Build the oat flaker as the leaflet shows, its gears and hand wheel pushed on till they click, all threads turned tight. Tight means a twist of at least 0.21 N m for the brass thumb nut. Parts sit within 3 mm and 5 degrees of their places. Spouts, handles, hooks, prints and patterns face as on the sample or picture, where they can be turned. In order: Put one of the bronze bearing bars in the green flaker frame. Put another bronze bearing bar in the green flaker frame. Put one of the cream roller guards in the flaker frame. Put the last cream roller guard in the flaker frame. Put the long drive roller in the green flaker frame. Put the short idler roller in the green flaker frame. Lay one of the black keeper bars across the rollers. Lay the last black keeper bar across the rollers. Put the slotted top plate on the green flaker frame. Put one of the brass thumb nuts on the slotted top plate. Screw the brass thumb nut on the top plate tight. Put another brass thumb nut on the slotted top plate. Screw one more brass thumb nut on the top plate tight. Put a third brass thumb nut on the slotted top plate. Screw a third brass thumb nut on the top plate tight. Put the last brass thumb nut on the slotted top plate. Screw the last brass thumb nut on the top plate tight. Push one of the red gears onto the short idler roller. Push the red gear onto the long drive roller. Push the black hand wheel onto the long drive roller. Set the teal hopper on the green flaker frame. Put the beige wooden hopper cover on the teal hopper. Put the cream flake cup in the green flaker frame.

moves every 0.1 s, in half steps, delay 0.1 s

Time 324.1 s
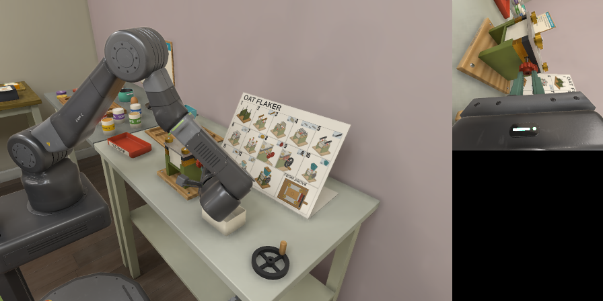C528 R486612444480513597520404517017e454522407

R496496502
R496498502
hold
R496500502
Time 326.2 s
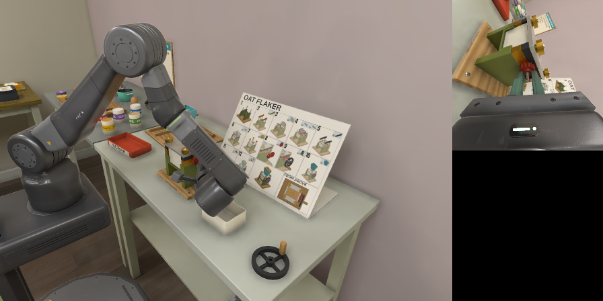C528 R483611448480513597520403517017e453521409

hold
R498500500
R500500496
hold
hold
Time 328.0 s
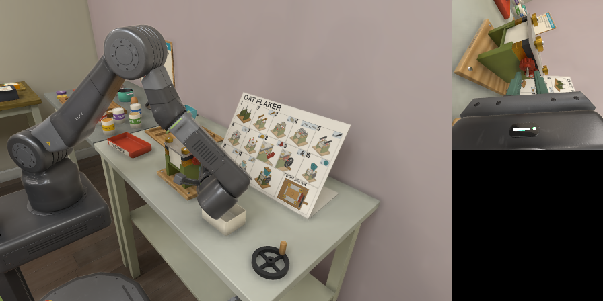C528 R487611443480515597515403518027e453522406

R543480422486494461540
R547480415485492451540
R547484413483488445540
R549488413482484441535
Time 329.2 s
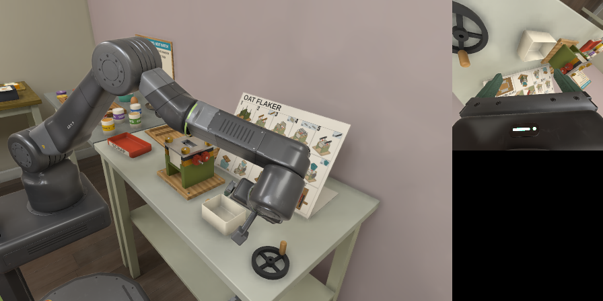C528 R519611386491573568408467523110e453528393

R547552419476462460500
R543560424478464465500
R533564444482470473500
R524562465485480481500
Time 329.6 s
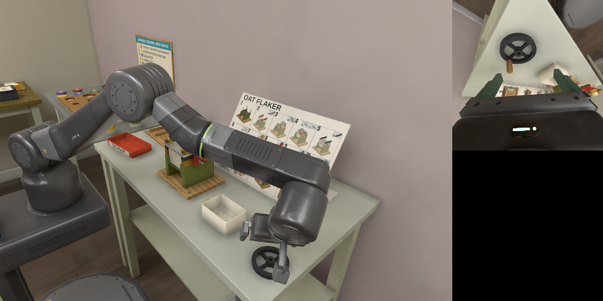C528 R529624370495584554400494500110e460540388

R513548491491488487500
R502530508
R497514510
R498504504
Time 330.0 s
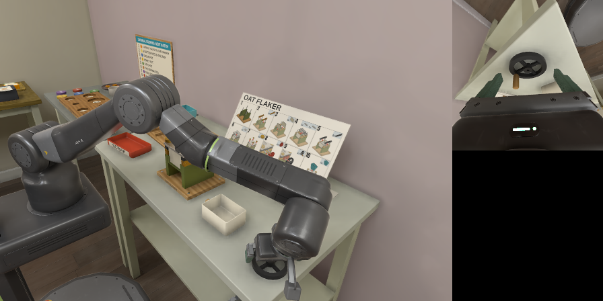C528 R531631369497586550400500495110e461543388

hold
hold
R496506506
R495514512
R495518516
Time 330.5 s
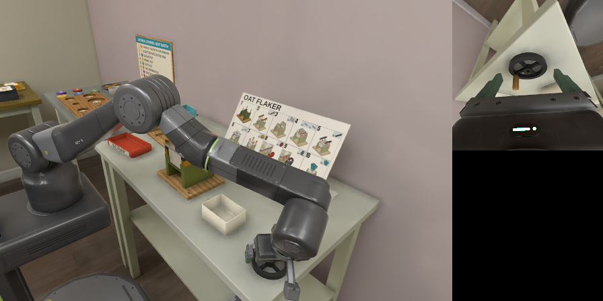C528 R530633370497586550400500495110e461543389

R497520516
R497518514
R497514510
R498506504
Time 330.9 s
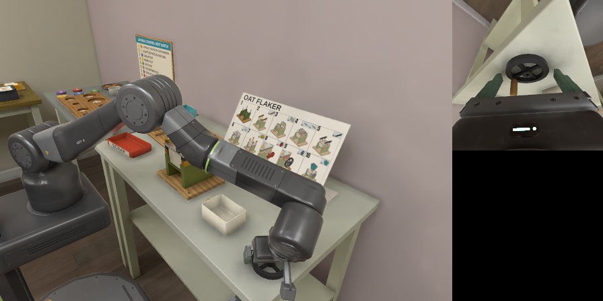C528 R530637373497586550400500495110e462544390

hold
R498498502498500500460
R498498502498500500460
R498498500500500500460
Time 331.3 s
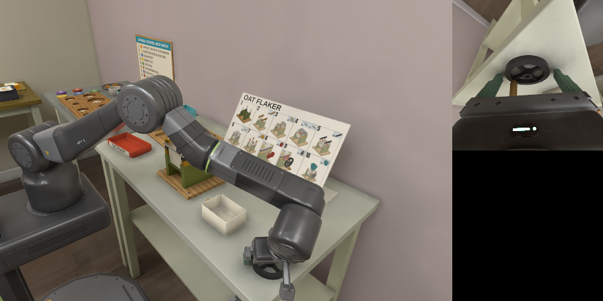C528 R530638373497587550400500495110e462544390

hold
R496498500500500500460
R496498502500500500490
R498498502500500500490
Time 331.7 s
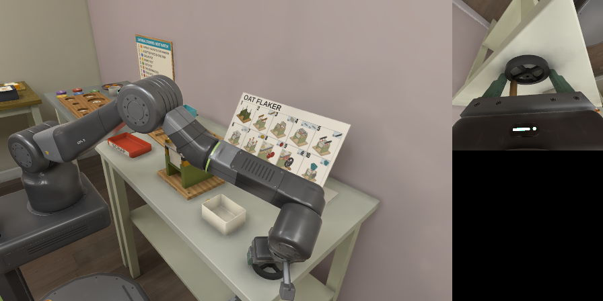C528 R530638373497587550400499495091e462544390

R498498500500500500490
hold
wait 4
R498488502
R498472504502502502500
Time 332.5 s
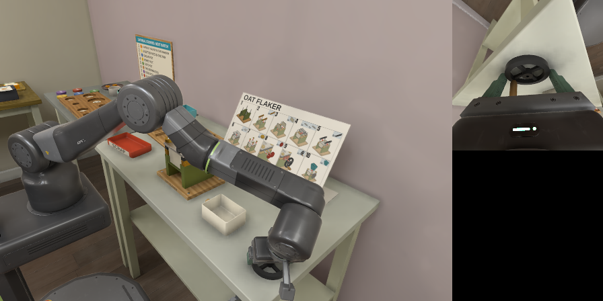C528 R530637373497587550400499495091e462543390

R493450512505510508500
R487436521509520517500
R475430543514532527500
R464434562518540537500
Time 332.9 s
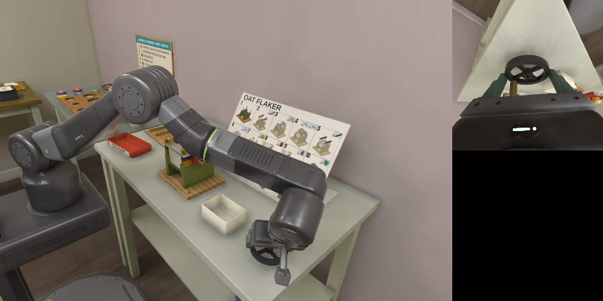C528 R527625378494582556401486510091e459537392

R456446569519542543500
R454460571519542545500
R454472569519540547500
R452476567517538549500
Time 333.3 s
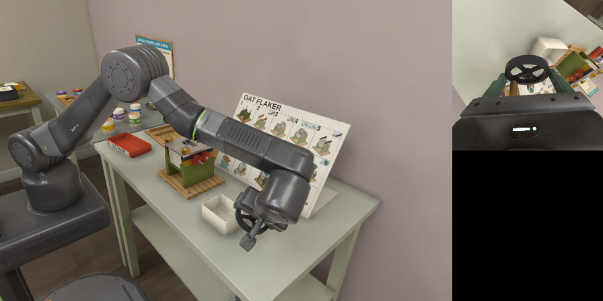C528 R518615394488570570419452535091e455528396

R452480565517536551500
R452482563517534553500
R452484563515532555500
R450484563515530555500
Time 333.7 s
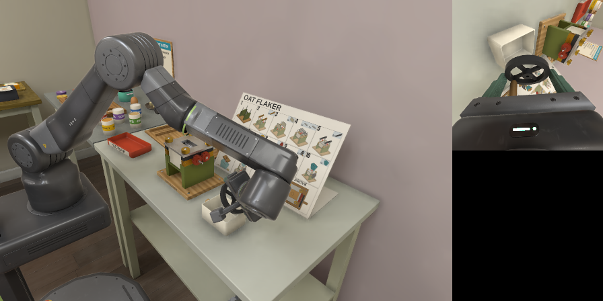C528 R508612408483555582457421544091e452523398

R448486565515526557500
R448488567512524559500
R446490571510522559500
R443490573511520557500
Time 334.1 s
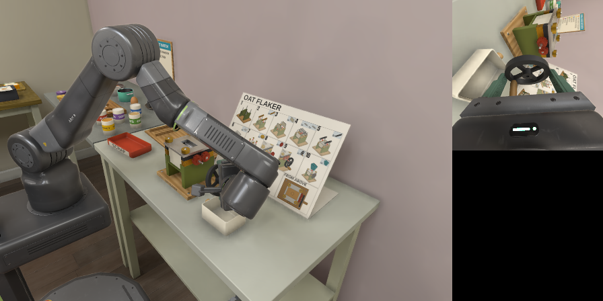C528 R496609423479538590504408540091e450520402

R446492571511514551500
R452494565508510541500
R465496546504506526500
R476496529503502514500
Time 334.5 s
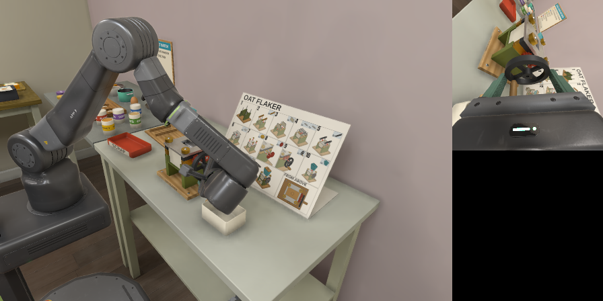C528 R487608437477526594536412533091e449517406

R487498513502500506500
R496498504500500502500
hold
hold
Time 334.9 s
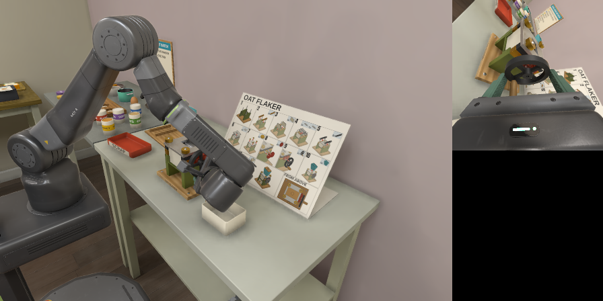C528 R485608438476524594539414532091e449517407

hold
R500500502
R502504504
R504506506
R504506506
R502506508
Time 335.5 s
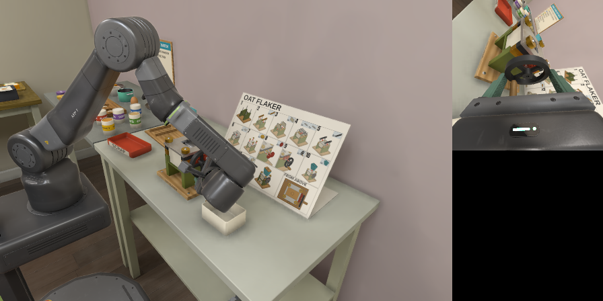C528 R486609439476524594538413532091e450518407

R502506508
R502504506
R502504506
R502504508
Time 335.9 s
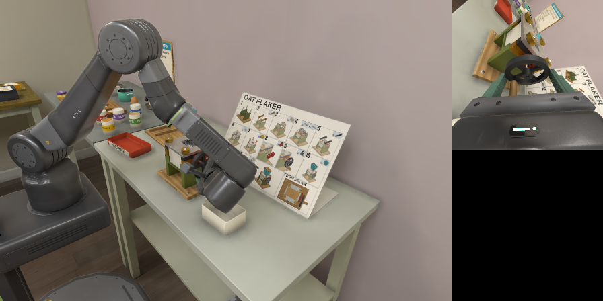C528 R487611440476524594539413532091e451519408

R499504510
R495502510
R494500508
R494498504
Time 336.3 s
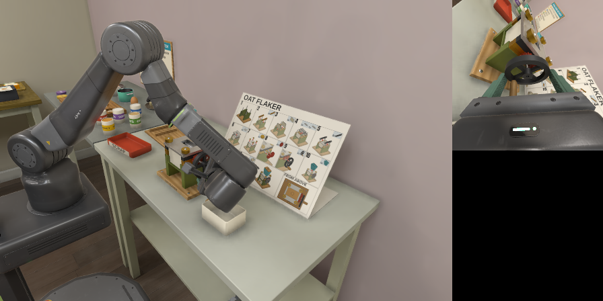C528 R487612442476524594539413532091e452519409

R494496502
hold
hold
R496500502
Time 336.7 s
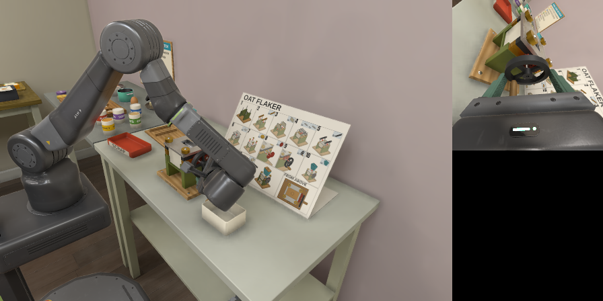C528 R487611443476524594538413532091e451519409

R496502502
hold
R500498502
hold
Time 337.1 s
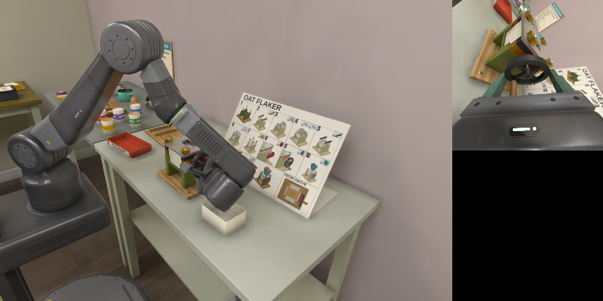C528 R487612443476524594539413532091e452519409

R498498504
R496496504
hold
R494498504
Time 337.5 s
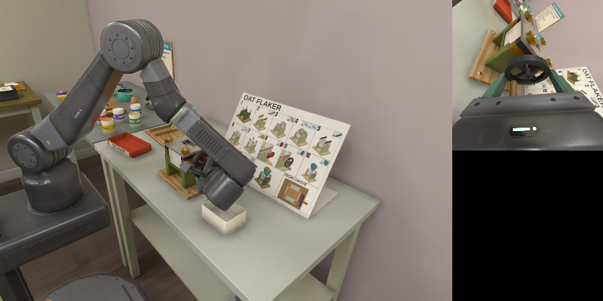C528 R486611443476525594538414532091e451519409

R492498505
R492498507
R494498508
R494498508
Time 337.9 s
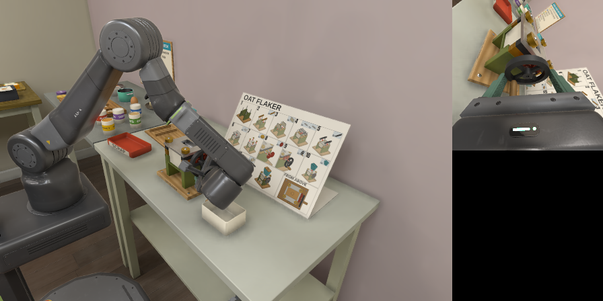C528 R485611445476525594538413532091e451518410

R492498507
R492500507
R492500507
hold
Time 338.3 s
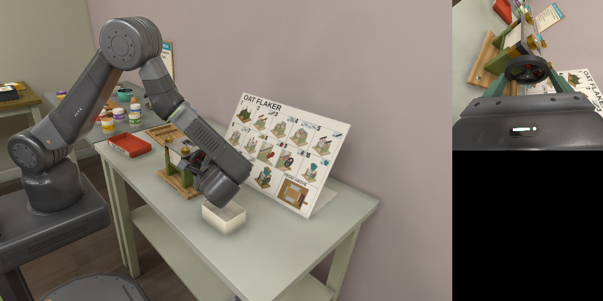C528 R484612446476524594538413532091e451518410

R496498504
R498498504502500500500
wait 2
R498498500
R500498498
hold
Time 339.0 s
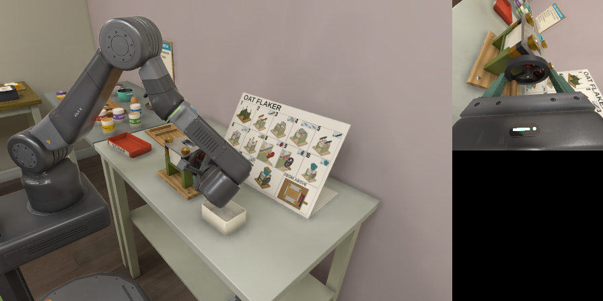C528 R484612446476524594538413532091e451518410

hold
hold
R500498500500500500510
R498498502500500500509
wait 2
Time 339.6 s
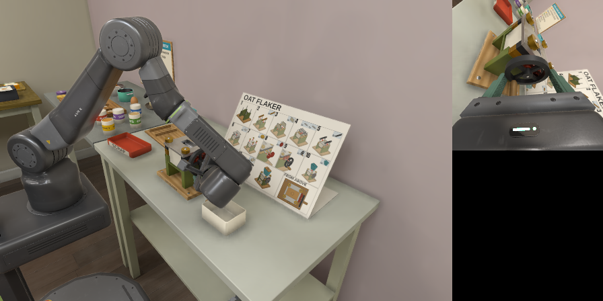C528 R484612446476524594538413532100e451518410

hold
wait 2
R504500492
R511498483
R506494474
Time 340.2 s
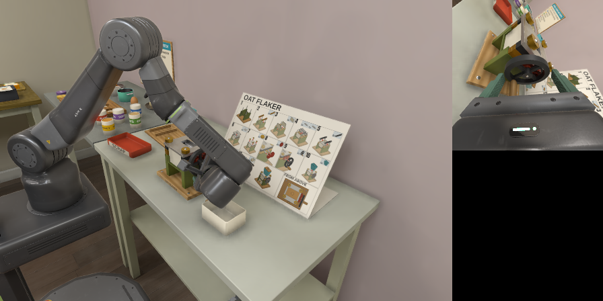C528 R485612445476524594538413532100e451519409

R490488469
R460476465500500498500
R434464464500500496500
R416456469499496486500
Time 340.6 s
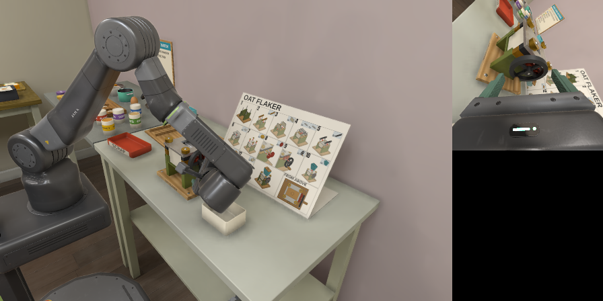C528 R480608437476524594537413532100e445514406

R407454478498490474476
R404454492496486468500
R405454506496486464500
R410452525496482460500
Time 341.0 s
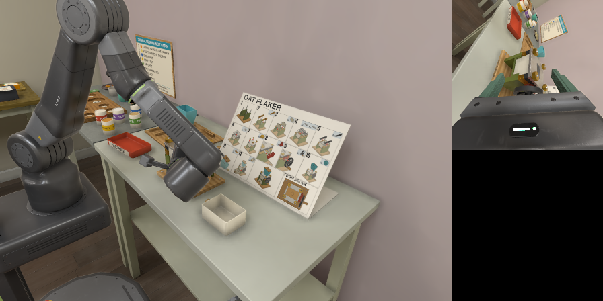C528 R461598434476531592517408536100e428499408

R417454543495480458500
R430458564495478456500
R443464579495474454500
R458472590495472454500
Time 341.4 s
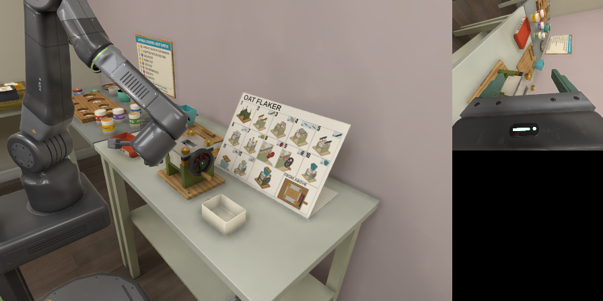C528 R444588445474543586480410539099e405487421

R474478597497470454500
R486484599497468454500
R494488602497466454500
R500492602497462454500
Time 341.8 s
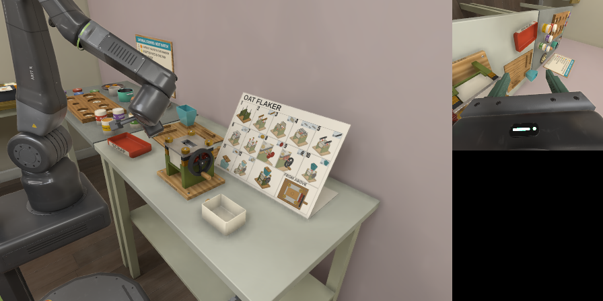C528 R439584466472556578441426532076e389483430

R506496603497460454500
R514500603497460456500
R518502603499460458500
R520504603498458462500
